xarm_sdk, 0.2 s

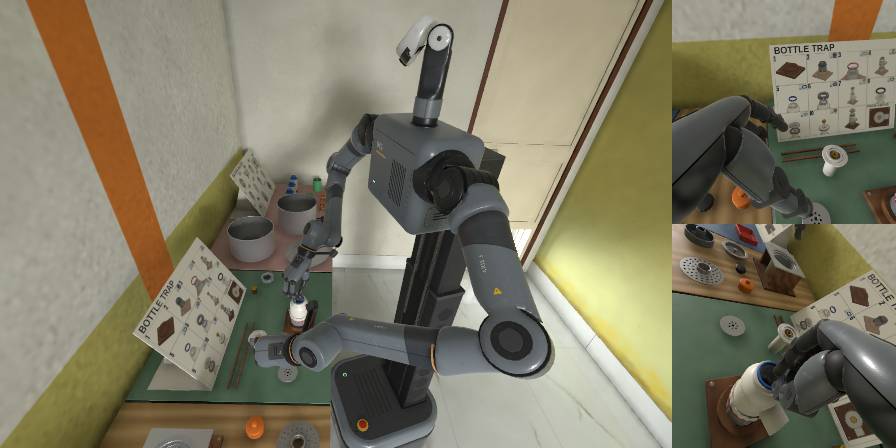R 369 -77 160, -1 4 -100, 87 50 1, 5, tips 18 40 120, 25 61 123, 6 62 123, -14 42 57. L 482 160 237, -9 -56 -82, -99 15 1, 58, tips 17 5 123, 28 -97 125, 6 -44 75, -13 -40 67. Base. Camera 501 663 930, -28 -79 -54, -95 30 4
right.set_servo_cartesian([368.8, -77.4, 160.4, 179.6, -2.1, 120.1])
right.set_gripper_position(41)
right.move_thumb(18.3, 40.2, 120.4)
right.move_index(24.8, 61.2, 123.1)
right.move_middle(5.6, 61.6, 122.6)
right.move_ring(-13.5, 42.4, 56.7)
left.set_servo_cartesian([482.5, 159.8, 237.4, 179.5, -34.9, -98.3])
left.set_gripper_position(515)
left.move_thumb(16.8, 4.5, 123.4)
left.move_index(28.1, -96.5, 125.2)
left.move_middle(5.6, -43.6, 74.5)
left.move_ring(-13.1, -40.0, 66.8)
base.move(0.0, 0.0, 0.0)

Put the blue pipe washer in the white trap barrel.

right.set_servo_cartesian([368.9, -77.3, 159.5, 179.6, -2.1, 120.1])
right.set_gripper_position(258)
right.move_thumb(17.3, 22.2, 123.5)
right.move_index(25.8, 71.2, 125.1)
right.move_middle(5.6, 71.6, 124.6)
right.move_ring(-13.5, 41.4, 62.7)
left.set_servo_cartesian([482.9, 159.9, 237.5, 179.4, -34.9, -98.3])
left.set_gripper_position(514)
left.move_thumb(16.3, 4.7, 123.2)
left.move_index(28.7, -96.6, 124.5)
left.move_middle(5.6, -43.9, 73.8)
left.move_ring(-13.0, -40.0, 67.4)
base.move(0.0, -0.2, 0.0)
